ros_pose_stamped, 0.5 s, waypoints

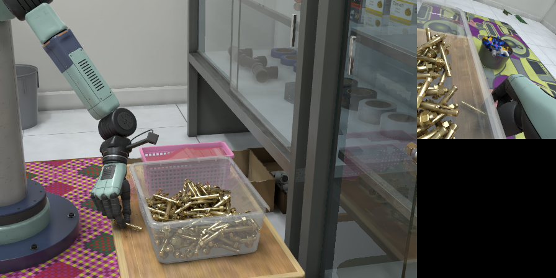R 339 -550 15, 22 -17 -96, -54 -84 3, 0, tips 15 36 124, 16 57 125, 7 44 66, -10 40 59, -21 40 54. Camera 228 -1834 706, 22 91 -35, 97 -23 2
pose: {position: {x: 0.3393, y: -0.5504, z: 0.0153}, orientation: {x: 0.951, y: -0.276, z: 0.131, w: 0.053}}
gripper: {position: 0.0000}
thumb: {thumb_x: 0.0153, thumb_y: 0.0360, thumb_z: 0.1239}
index: {index_x: 0.0165, index_y: 0.0566, index_z: 0.1251}
middle: {middle_x: 0.0068, middle_y: 0.0439, middle_z: 0.0662}
ring: {ring_x: -0.0095, ring_y: 0.0405, ring_z: 0.0586}
little: {little_x: -0.0211, little_y: 0.0397, little_z: 0.0537}

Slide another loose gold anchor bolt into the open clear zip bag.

pose: {position: {x: 0.3384, y: -0.5497, z: 0.0222}, orientation: {x: 0.953, y: -0.268, z: 0.132, w: 0.052}}
thumb: {thumb_x: 0.0160, thumb_y: 0.0426, thumb_z: 0.1224}
index: {index_x: 0.0165, index_y: 0.0497, index_z: 0.1231}
middle: {middle_x: 0.0068, middle_y: 0.0449, middle_z: 0.0634}
ring: {ring_x: -0.0102, ring_y: 0.0423, ring_z: 0.0563}
little: {little_x: -0.0215, little_y: 0.0417, little_z: 0.0511}
